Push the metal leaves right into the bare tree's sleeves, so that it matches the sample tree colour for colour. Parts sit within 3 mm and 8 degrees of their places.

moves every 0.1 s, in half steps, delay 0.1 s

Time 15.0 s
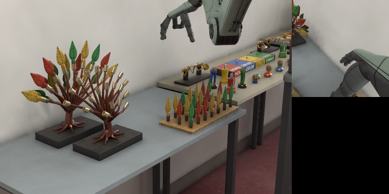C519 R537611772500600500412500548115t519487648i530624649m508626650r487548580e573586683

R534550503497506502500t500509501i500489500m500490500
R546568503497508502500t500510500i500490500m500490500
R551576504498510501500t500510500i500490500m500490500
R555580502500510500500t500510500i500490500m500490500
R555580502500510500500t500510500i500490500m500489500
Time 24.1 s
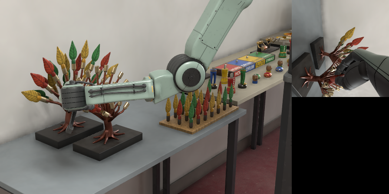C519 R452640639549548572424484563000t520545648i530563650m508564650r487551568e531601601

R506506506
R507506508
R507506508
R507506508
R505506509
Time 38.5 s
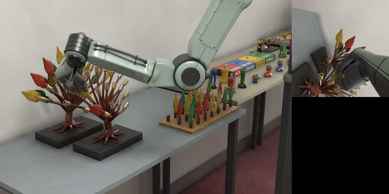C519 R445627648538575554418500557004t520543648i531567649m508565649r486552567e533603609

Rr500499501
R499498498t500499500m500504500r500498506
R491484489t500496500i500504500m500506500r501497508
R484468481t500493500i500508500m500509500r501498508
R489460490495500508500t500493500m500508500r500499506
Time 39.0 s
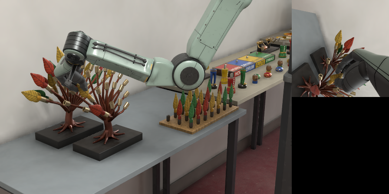C519 R444625647538575554418500557015t519539648i531573649m508573649r487549574e532602609

R501458506490498515500r500500504
R528462527485498518500
R551464542482498520500i500501500r500500501
R571476548481494516500r500500501
R586488546482490509500
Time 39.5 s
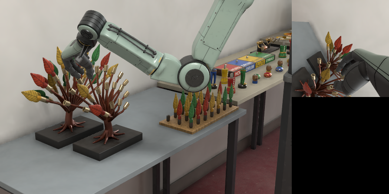C519 R450615652525586545417495556027t519533648i531579649m508580649r487548579e537605612

R590502546483490503500
R590514549483490499500
R586526551484490496500
R584532550485492495500
R582536551487494494500
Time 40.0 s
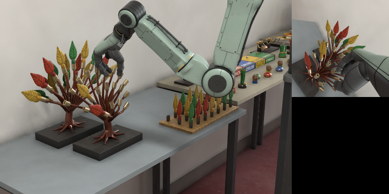C519 R475618665519593532412502547027t519533648i531579649m508580649r487548580e558611618

R580538552487496494500
R579540551486498497500
R579542551485500498500
R581542549486502499500
R581542549487504501500
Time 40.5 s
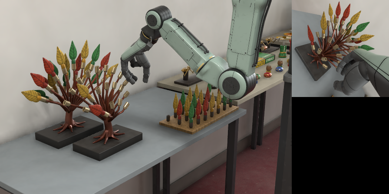C519 R497630679521596519411511543027t519533648i531579649m508580649r487548580e573613617

R578542549489506502500
R577542547490508503500
R579540546491510508500
R580540543492512510500
R580538543493514509500
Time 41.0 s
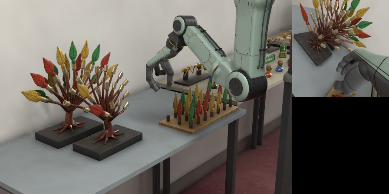C519 R517640691518598507413512547027t519533648i531579649m508580649r487548580e580614611

R581538542494516510500
R580538541497516514500
R581536538499518514500
R571530532500516512500
R553522522501512509500
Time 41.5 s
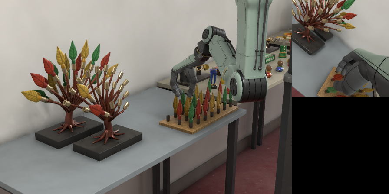C519 R539651702505600500419504559027t519533648i531579649m508580649r487548580e580613606

R532514514500508504500
R513506506
R502500503502502499500
hold
R499500498
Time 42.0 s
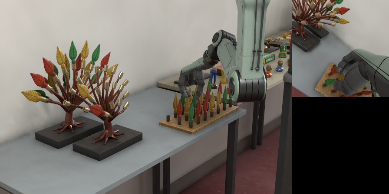C519 R547654706500600500424500564027t519533648i531579649m508580649r487548580e579613606

R499508498t500502500i500499500m500498500
R499522498t500504500i500497500m500496500
R498538497
R499548498t500503500i500497500m500496500
R500548500t500503500i500497500m500496500
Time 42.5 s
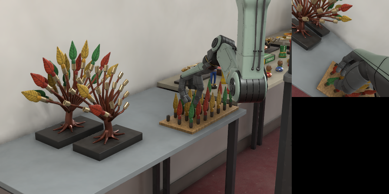C519 R547661705500600500424500564020t519537648i531577649m508576649r487548580e579613605

R502538499t500503500i500497500m500496500
R501524497t500503500i500496500m500496500
R500510500t500503500m500496500
Rt500503500i500496500m500496500
Rt500503500i500496500m500496500
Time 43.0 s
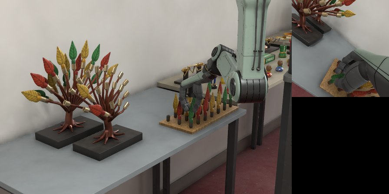C519 R547668705500600500424500565010t520541648i531571650m508569649r487548580e579613604

Rt500503500i500496500m500496500
Rt500503500i500496500m500496500
Rt500504500i500496500m500496500
Rt500499500i499496500m500501500
Rt500501500i499499500m500499500
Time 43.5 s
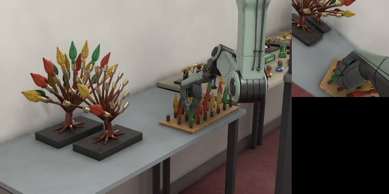C519 R547668705500600500424500565002t520544649i531566650m509565650r487548580e579613604

Rt500505499m499497499r500500499
Rt501510497i499498499m499495498r500500496
Rt500508498
Ri500496499r500500496
R499490498t500507498r500500497
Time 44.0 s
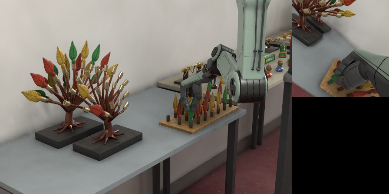C519 R547668705500600500424500565000t520545649i530566650m508564650r487548576e579613604

R499468498r500500497
R493448500500496496500t501508497r500501497
R477434500499486491500r500501497
R455426499500476488500t501509497i499496498m500495498r500501497
R436424501503470486500t501510497r500501497
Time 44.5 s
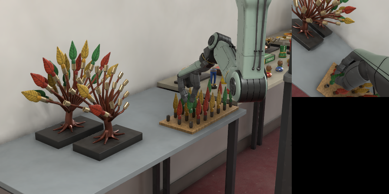C519 R543655705505600501419503559000t520545648i531565650m508564650r487549571e580613606

R422426502506468487500
R419430504509468488500r500501498
R420436506513468487500r500502499
R422442510516470488500
R425448510519472489500
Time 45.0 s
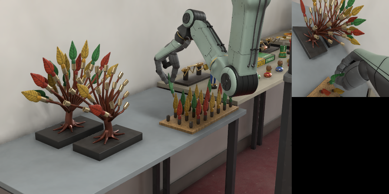C519 R523636706516598514406511533000t520546648i531565650m508564650r487552568e575613621

R425450510522472489500
R425450507523474488500
R424452506523476488500
R424456501522476487500
R425458499524478486500
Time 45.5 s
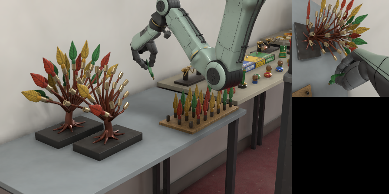C519 R502622710522589539402518512000t520546648i531565650m508564650r487552568e565611632

R422460495524478486500
R421464489526478485500
R419468481525478483500
R418474472522478482500
R418480460521480480500
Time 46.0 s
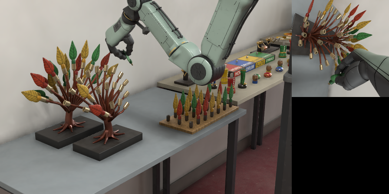C519 R480611707524573563406533497000t520546648i531565650m508564650r487552568e550607635

R416488450520480479500
R417494440518478480500
R419500432516480481500
R423506425516484484500
R426508423513488487500
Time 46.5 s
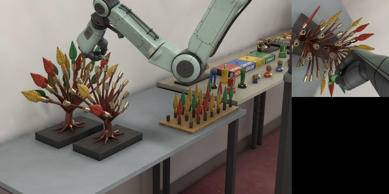C519 R457608692524555580416553488000t520546648i531565650m508564650r487552568e536603629

R429510421511490491500
R430510418511492496500
R434508416511496498500
R437506414510500501500
R440508412510504506500
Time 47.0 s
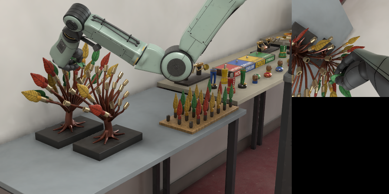C519 R437610669522544587420560490000t520546648i531565650m508564650r487552568e525598619

R447512408511510510500
R453514407511516514500
R462518409510520520500t500509497i498495498m499494497
R474522418508524521500
R486526434506526522500
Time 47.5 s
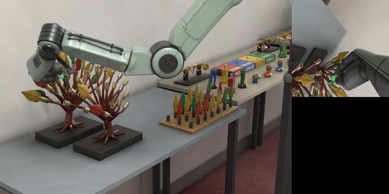C519 R425614644530538588413549509000t520546648i531565650m508564650r487552568e516592606

R495528452505526525500
R503530466504528526500
R509534476503528524500
R513536487504528523500
R518536494504526523500
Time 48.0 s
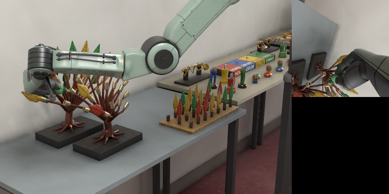C519 R425623633544542579410528535000t519546648i530565650m508564650r487552568e511586598

R519536500507526524500
R520536507507526524500
R518534510507524524500
R515528510508520521500
R511520507508514516500
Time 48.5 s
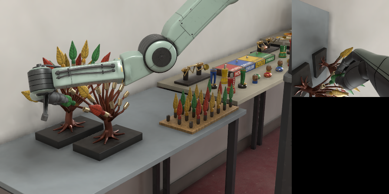C519 R431633633552548571418505557000t519546648i530565650m508564650r487552568e509584597

R508512505503508510500
R504504502502502503500
hold
hold
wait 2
R501502502
